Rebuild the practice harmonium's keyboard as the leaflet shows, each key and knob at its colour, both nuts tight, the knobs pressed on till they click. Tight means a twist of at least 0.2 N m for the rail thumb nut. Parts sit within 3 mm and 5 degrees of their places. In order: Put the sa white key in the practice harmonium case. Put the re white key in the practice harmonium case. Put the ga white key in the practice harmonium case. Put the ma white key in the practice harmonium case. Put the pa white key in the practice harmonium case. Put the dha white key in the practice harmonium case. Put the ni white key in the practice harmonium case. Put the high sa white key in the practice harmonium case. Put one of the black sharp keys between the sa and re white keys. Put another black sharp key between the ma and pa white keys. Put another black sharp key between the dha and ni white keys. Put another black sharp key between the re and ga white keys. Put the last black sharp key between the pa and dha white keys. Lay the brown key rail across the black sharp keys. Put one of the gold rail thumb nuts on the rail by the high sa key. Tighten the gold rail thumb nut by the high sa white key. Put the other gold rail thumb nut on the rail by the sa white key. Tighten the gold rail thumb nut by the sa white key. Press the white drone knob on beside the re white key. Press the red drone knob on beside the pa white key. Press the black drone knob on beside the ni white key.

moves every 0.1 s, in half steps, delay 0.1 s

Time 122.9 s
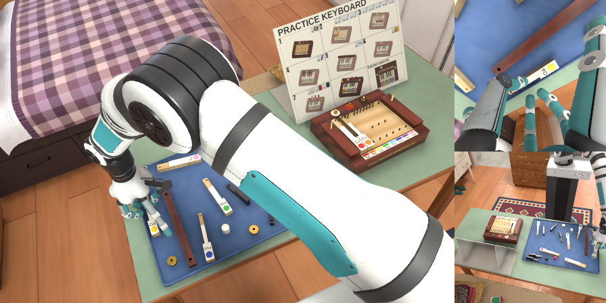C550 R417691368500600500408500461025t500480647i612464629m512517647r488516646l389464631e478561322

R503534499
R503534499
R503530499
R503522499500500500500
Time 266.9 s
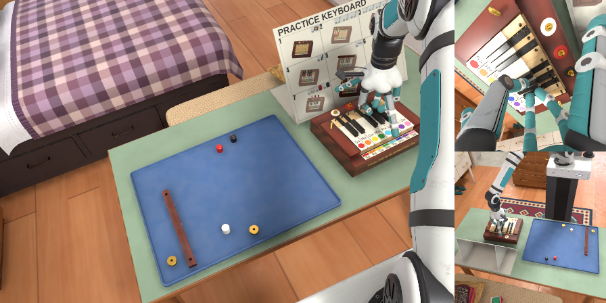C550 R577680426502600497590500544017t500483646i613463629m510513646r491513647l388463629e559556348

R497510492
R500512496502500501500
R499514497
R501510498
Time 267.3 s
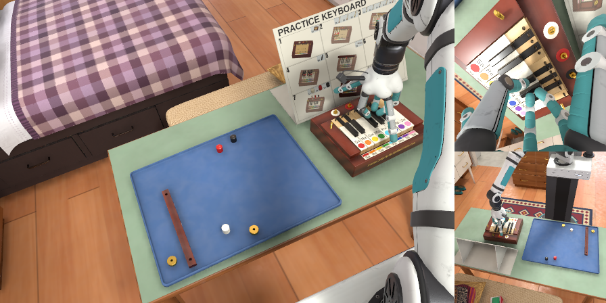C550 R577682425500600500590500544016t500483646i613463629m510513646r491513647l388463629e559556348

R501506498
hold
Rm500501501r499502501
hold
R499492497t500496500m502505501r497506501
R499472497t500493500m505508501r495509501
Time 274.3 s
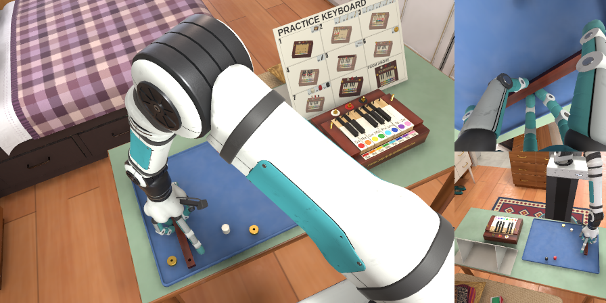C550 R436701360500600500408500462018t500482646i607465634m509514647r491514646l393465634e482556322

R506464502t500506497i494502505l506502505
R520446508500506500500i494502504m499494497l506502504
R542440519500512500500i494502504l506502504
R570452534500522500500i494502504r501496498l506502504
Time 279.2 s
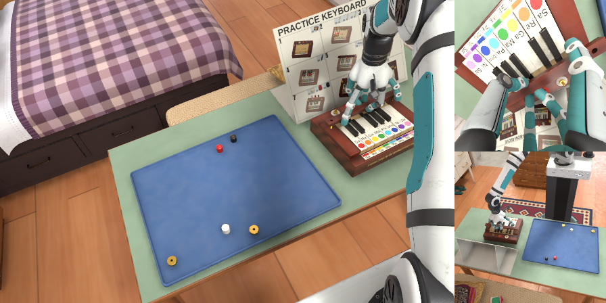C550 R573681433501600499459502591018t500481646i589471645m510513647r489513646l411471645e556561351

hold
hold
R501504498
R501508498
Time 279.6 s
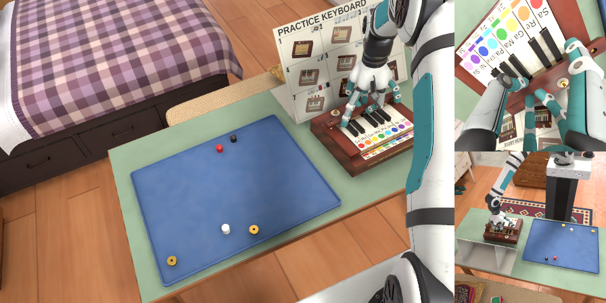C550 R573681432501600498459502591018t500481646i589471645m510513647r490513646l411471645e557561351

R499508497
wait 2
Rt500506497m500497499r500496498
Rt500502499m500499499r500499499
Rt500499500m501500500r500501500
R501504498m501500500r499500500
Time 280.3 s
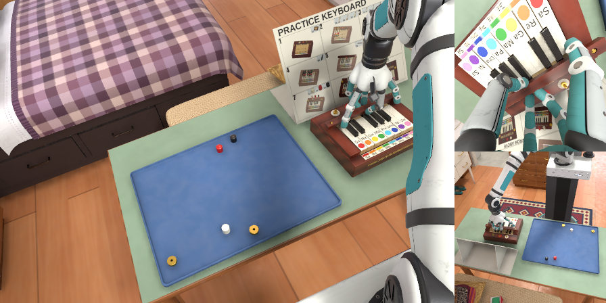C550 R573682432501600498459502591019t500481646i589471645m509514647r490514646l411471645e557562352

Rt500499500m501500500r499500500
Rt500498500m501501500r499501500
Rt500497501m502502500r498501500
Rt500496501r498501500
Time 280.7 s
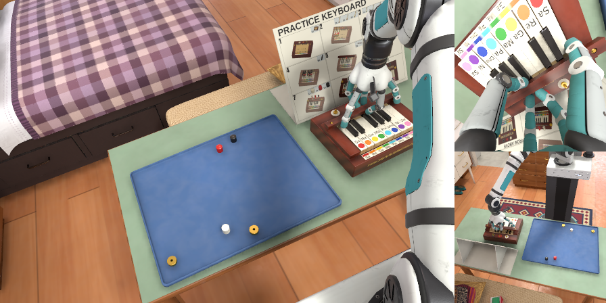C550 R573682433501600498459502591022t500480646i589471645m510515647r489515646l411471645e557562352

Rm501501500
Rt500496501
hold
R499500497
R499496497t500497501
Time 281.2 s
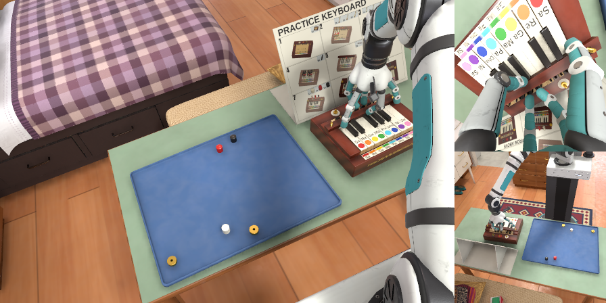C550 R573682433501600498459502591025t500478646i589471645m512516647r487516646l411471645e557562352

R501490498
R501488498t500501500i509497495m501501500r500501500l491497495
R501492498t500503500i516495491l484495491
Ri516495491m501501499l484495491
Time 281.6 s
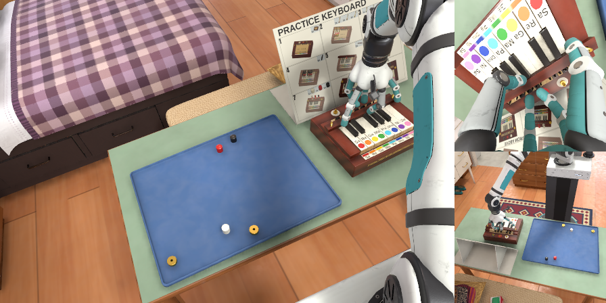C550 R573680432501600498459502591027t500476647i592470643m512516647r487516646l408470643e556560351

Ri513496491r500501500l487496491
Ri510497492l490497492
R501498498i505499496l493498494
R501488498i507498494
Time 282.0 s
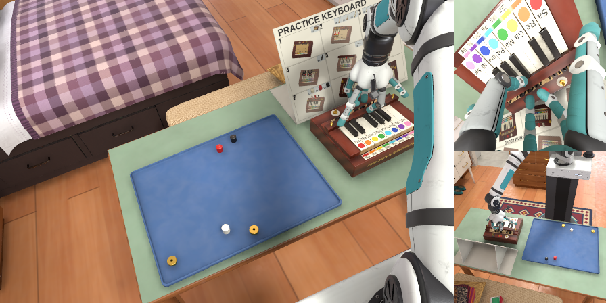C550 R573680432501600498459502591026t500479647i608465634m512517646r487517646l391464633e556560351

R499476497i504499496l498499498
R499470497l499500499
R501474498i502499498
R501488498i503499497
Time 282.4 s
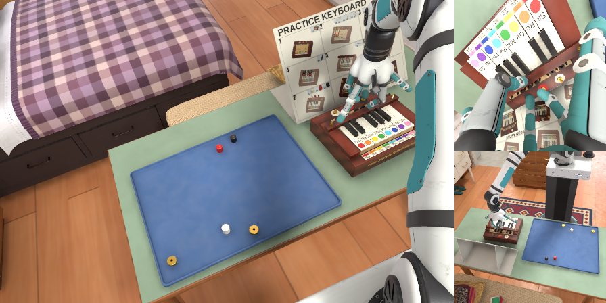C550 R573675432501600499459502591026t500479647i610464631m512517646r487517646l388463630e556557349

hold
Ri501499498
Ri501499498
Rt500499500
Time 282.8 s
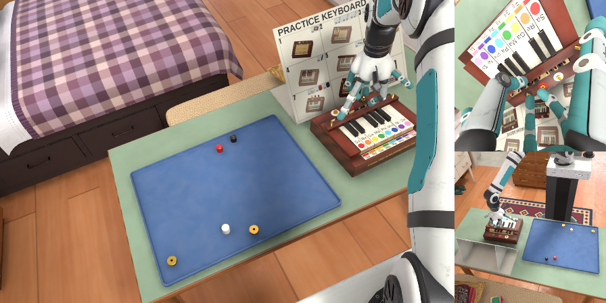C550 R573674432501600498459502591026t500479647i610464632m512517646r487517646l387463629e556557349

Rt500490503i499500500m506508503r494508503l504501503
Rt500469507i492503507m519526507r481526507l512504510
Rt500450504i483506511m532544504r468544504l521507514
Rt500444498i480507511m534547498r466548498l523507514
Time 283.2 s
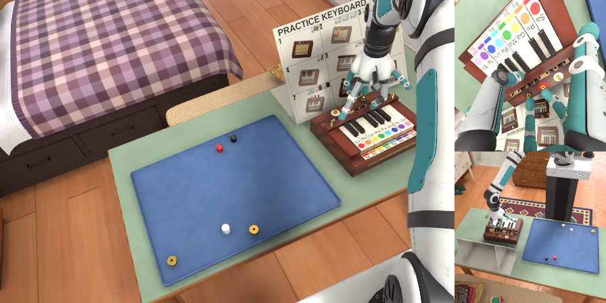C550 R573674432501600498459502591080t500451653i601467639m528538653r472538653l397467637e556557349

Rt500461494m525535493r475535493
Rt500477494r487518494
Ri498501500l504501502
hold
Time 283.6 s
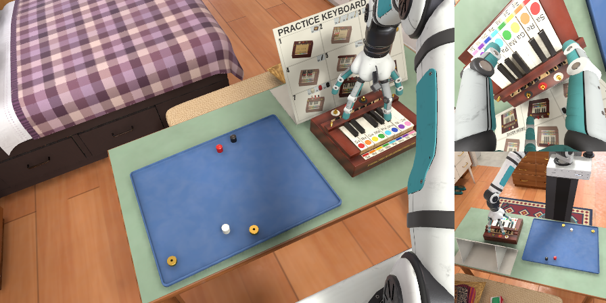C550 R573674432501600498459502591158t500410647i586472646m552572647r448572647l413472646e556557349

Rm501501500
R501496498t500506500i498501500m499498500r501499499l502501500
R501480498t500511500i495502500m496495501r503496500l505502500
R496464494500498500500t500512500i492502500m494492500r505494500l508503500
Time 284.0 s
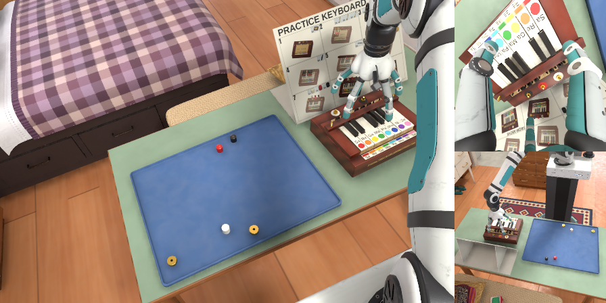C550 R573673432501600498459502591158t500412647i584473647m552572647r448571647l416472647e556556349

R477460476500494500500t500510500i490503500m494491500r506493500l509503500
R455466455500492500500t500507500i490503500m494491500r506492500l510503500
R435482436500488500500t500505500i490503500m494491500r506491500l510503500
R420498424500484500500t500504500i490503500m493491500r506491500l510503500
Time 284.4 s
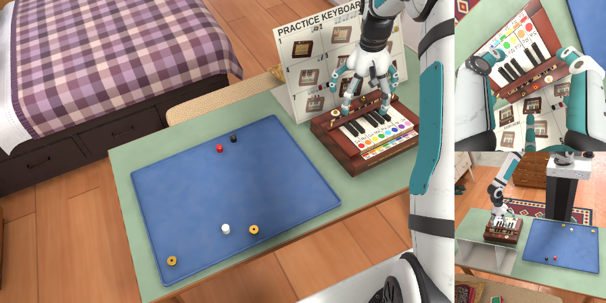C550 R564665424501600499453501588133t500426647i571477647m544560647r456561647l428477647e551544342

R415506420500482500500t500504500i489503500m493491500r506491500l510503500
R416508418500482500500t500506500i489504500m493491500r506491500l510504500
R416512418499482502500t500507500i489504500m494491500r506491500l510504500
R416516418499484502500t500508500i489504500m493491500r507491500l510504500
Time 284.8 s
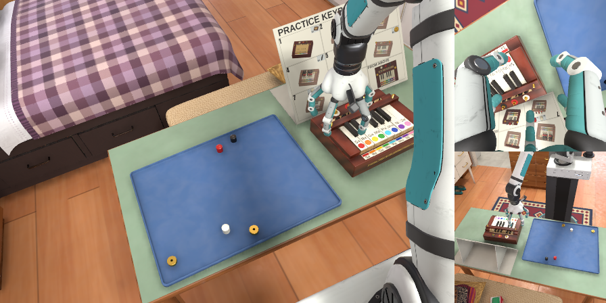C550 R545667406501600500442501581112t500432647i559481647m536549647r463551647l440481647e543534333

R417520420499484502500t500508500i489504500m493491500r507491500l511503500
R417520420499482502500t500508500i489503500m493490500r507491500l511503500
R417522420499482502500t500508500i489504500m493490500r507491500l511503500
R417524420500484500500t500508500i488504500m493490500r507490500l511504500
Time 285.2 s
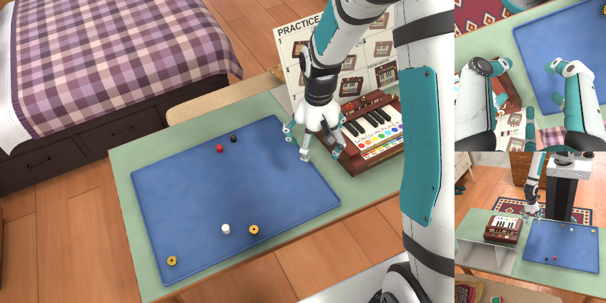C550 R526671388501600500431501573088t500442647i546485647m528539647r471540647l452484647e534528327

R419526421500484500500t500509500i488504500m493490500r507490500l512504500
R419528421499484502500t500511500i488504500m493490500r507490500l512504500
R421530422499484502500t500511500i488503500m493490500r507490500l512504500
R421534422499484502500t500512500i488504500m493490500r507490500l512504500
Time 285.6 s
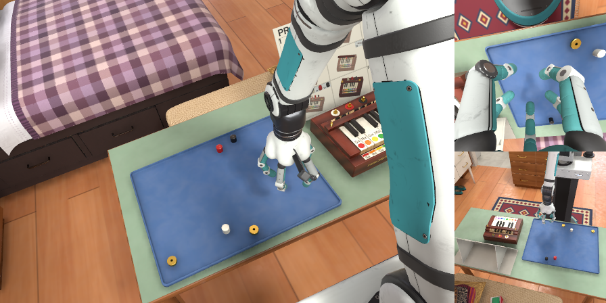C550 R508677371501600500423501564061t500454647i533489647m520528647r479529647l465489647e524527322

R423536423499484502500t500511499i494502499m496495499r507491499l512504499
R425536428499484502500t500512499i494502499m496495499r504495499l506502499
R438536439499486502500t500511500r503496500l505501500
R452536451499490502500t500511500i497501500l502501500
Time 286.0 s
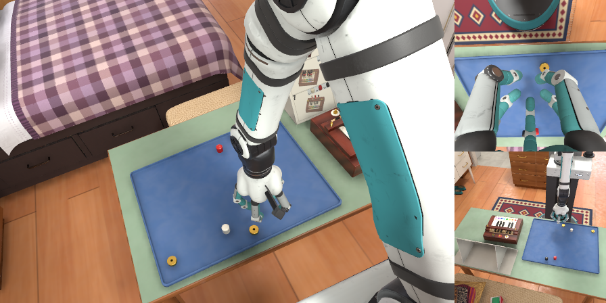C550 R492685355501600500416501554040t500468646i525492646m515521646r485521647l475492647e512529320

R472536474499494502500t500501499i496501498m497496498r503495498l506502498
R489534489t500501500i500500501m500500501r501499500l501500500
R499520497t500502500i500500501m500500501
Rt500502500i499500500m500499500r501499500l501500500
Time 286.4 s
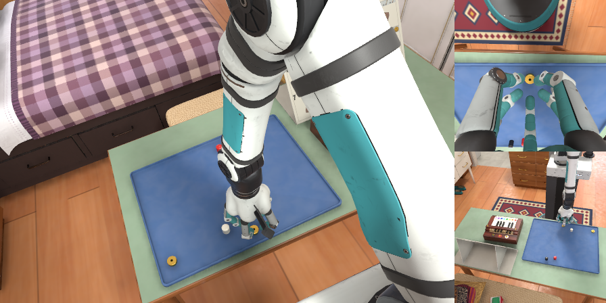C550 R487691352501600500414501552034t500472646i524492647m514520647r486519646l478493646e507533322

R503502499t500506498i493502497m496494497r504494497l507502497
Rt500502500i499500500m501500500r499501500l499500500
Rt500501500i498501499m499499499r500499499l501501499
Rt500503499i496502498m497497498r502497498l503501498
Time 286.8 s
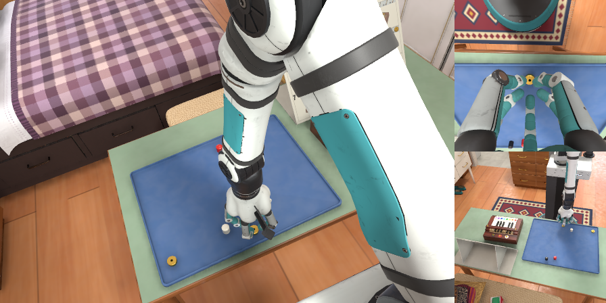C550 R488691352501600500414500552029t500476646i520493646m513517646r487517646l480493645e507534322

R504502501t500500501i503499501m501502501r498502501l497499501
hold
Rr497504502
Ri502499501
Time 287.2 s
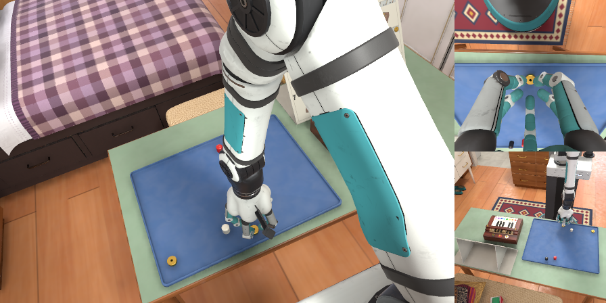C550 R488691352500600500414500552031t500476647i523493646m514519646r486519646l477493646e507534323

hold
hold
R503514499
R503526499
R501532498
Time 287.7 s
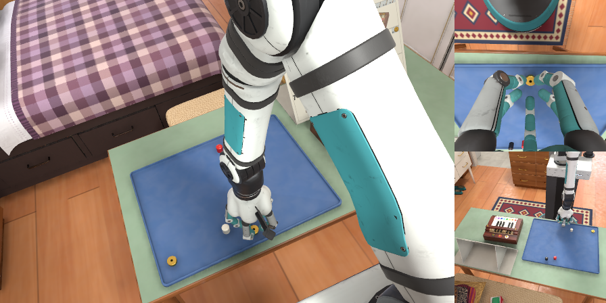C550 R488694352501600500414500552032t500476647i523492647m514519646r486519646l477493646e506536324

R501534498
R501530498
R503524499
R503514499
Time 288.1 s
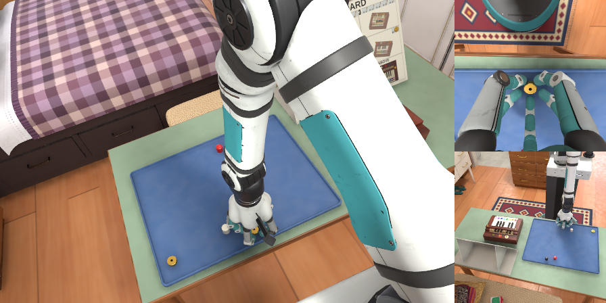C550 R488700352501600500414501552032t500476647i523492647m514519646r486519646l477493646e504540328

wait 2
Rt500502500i498501500m499499500r501499500l501500500
Rt500506500i495502500m497496500r503497500l504501500
hold
Rt500506500i495502500m497496500r503496500l504502500
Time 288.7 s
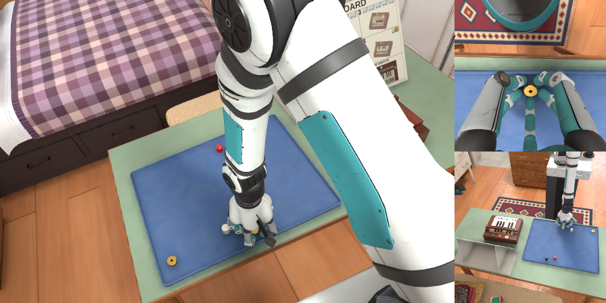C550 R488701352500600500414500552027t500479647i521493647m513518647r487518647l479493646e504541328

Rt500506500i495502500m497496500r503496500l504502500
Rt500501500i495502500m500499500r503496500l504502500
Rt500500499i500500499m500500499r500500499l505501500
Rt500505497i495501497m496495497r503496497l504501498
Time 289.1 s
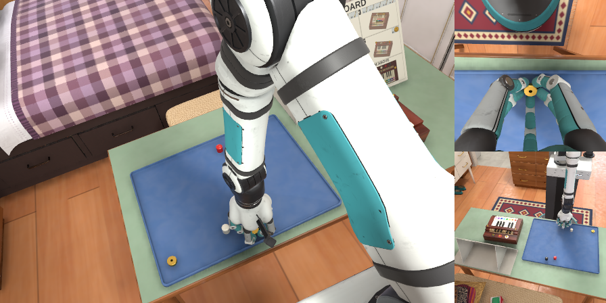C550 R488700352500600500414500552022t500482648i518495648m511516648r489516648l482494647e504541328

Rt500510496i490503494m493490495r506491495l508502495
Rt500510496i488504494m493490494r507490495l509503494
R501498498
R501482498
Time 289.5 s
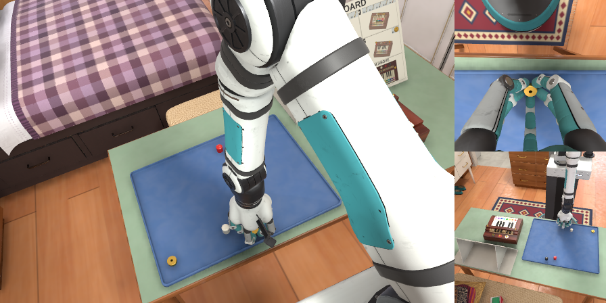C550 R488701352501600500414500552020t500483647i517495647m511515647r489515647l483495646e504541328

R504462501499498502500i490503495
R518448514499492502500m494491495
R535442526500486500500
R559452547500476500500
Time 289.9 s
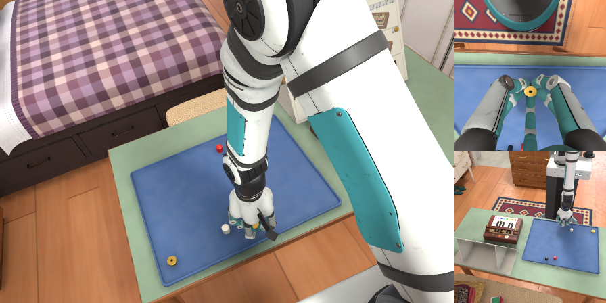C550 R490691354500600500412500548020t500483647i517495647m511515647r489515647l483495646e511533323

R580468566500468500500i489503495m493490495r507490494l509503495
R589476574500464500500t500510495i488504494m492489493r508489493l511504494
R589478574501462498500t500511494i487504493m491488492r509488492l512504493
R589480574501462498500i486505492m491487492
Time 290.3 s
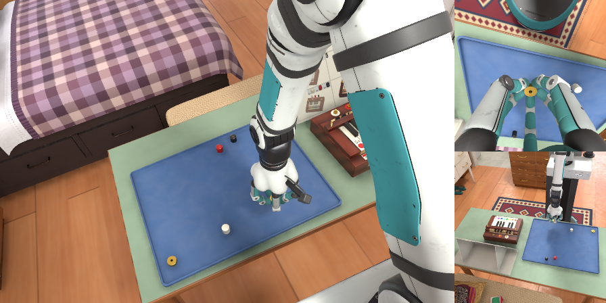C550 R508683368499600500403499525020t500483647i517495647m511515647r489515647l483495646e524530326

R589480574501462498500
R591482574501462498500
R591484574503460499500
R591486574503460499500
